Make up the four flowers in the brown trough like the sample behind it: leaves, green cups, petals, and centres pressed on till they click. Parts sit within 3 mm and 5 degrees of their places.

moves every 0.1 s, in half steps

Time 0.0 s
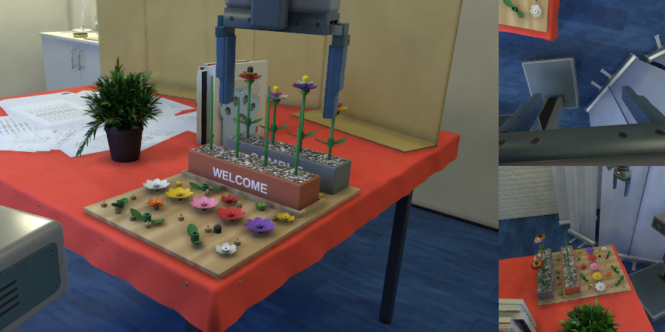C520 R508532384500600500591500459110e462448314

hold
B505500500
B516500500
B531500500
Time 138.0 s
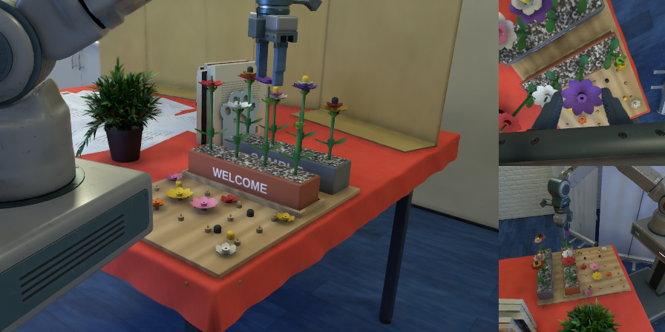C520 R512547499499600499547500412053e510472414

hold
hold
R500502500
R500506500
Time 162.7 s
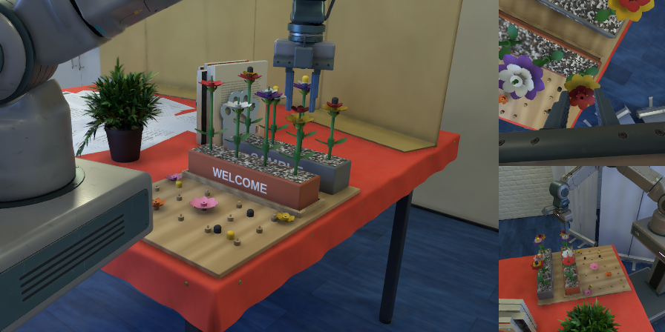C520 R527557487499600500599500484033e515477403

hold
hold
R500512500
R500522500
R500516500
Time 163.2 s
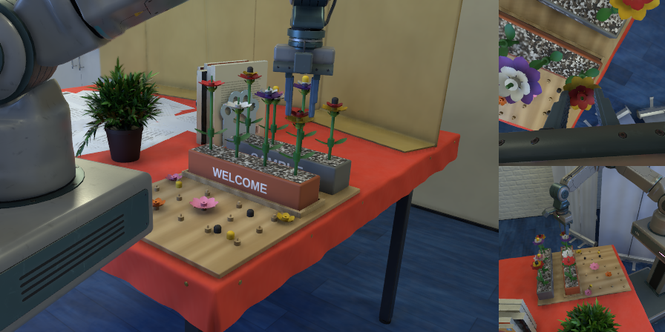C520 R527560487499600500599501484033e516478404

hold
hold
R500500500500500500510
R500500500500500500509
hold
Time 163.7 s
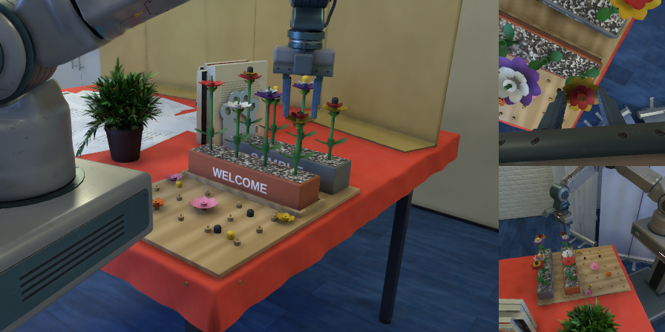C520 R527560487499600500599501484043e516479404

hold
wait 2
R498472500
R493444503500502500503
R474422508
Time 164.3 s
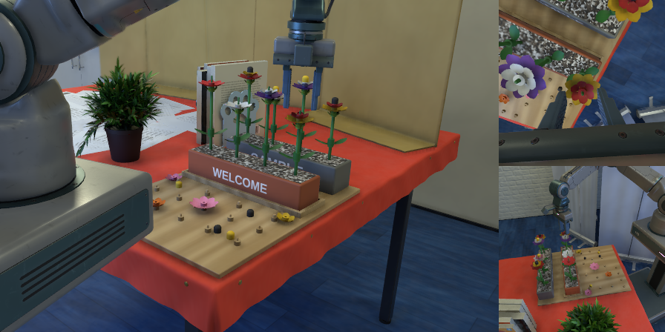C520 R527554487499600500599501483045e514476403

R451416517
R421440524500500500500
R398472533502502500500
R389502536
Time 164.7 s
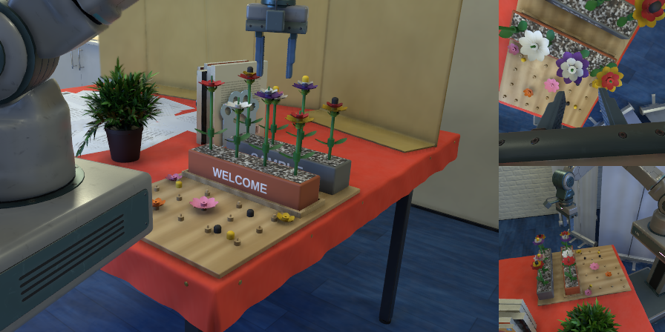C520 R511541492500600501598500483045e509467406

R389522536
R392536534502502500500e488500551
R396546535e490506555
R400556533502502500500e486512563
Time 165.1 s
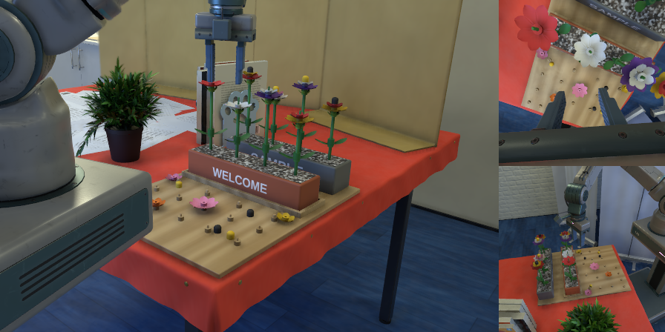C520 R490547499500600501598500481045e505466418

R405564536e485518569
R414574533502502500500e485526573
R424584533e487534573
R439594529504500501500e489546571
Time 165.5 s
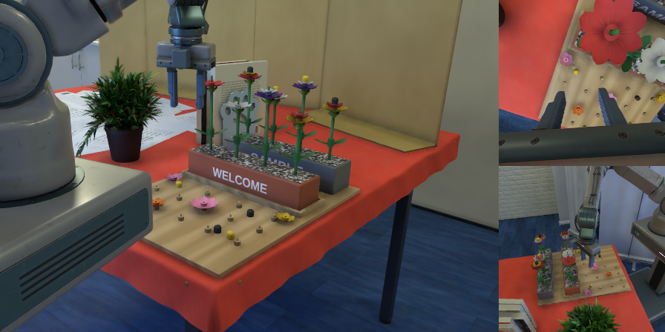C520 R469565508501600502598500480045e502471434

R453604527504502501500e490554567
R468610523e493562562
R481610521e494566556
R494592515502500498500e496558542
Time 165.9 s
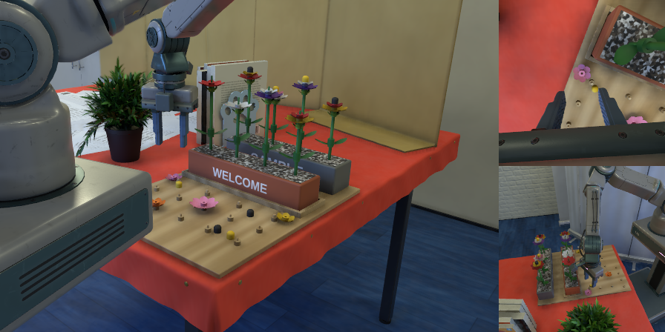C520 R461585513500600504598500479045e500484448

R500568510
R501534504
R502512500
hold
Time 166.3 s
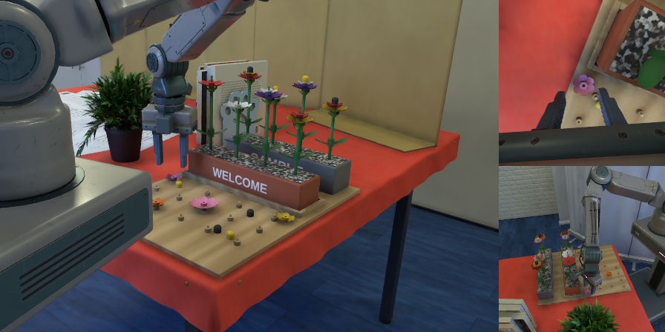C520 R461598515501600505598500479045e500490451

R500498500
R500502500
R502518502
R503536505
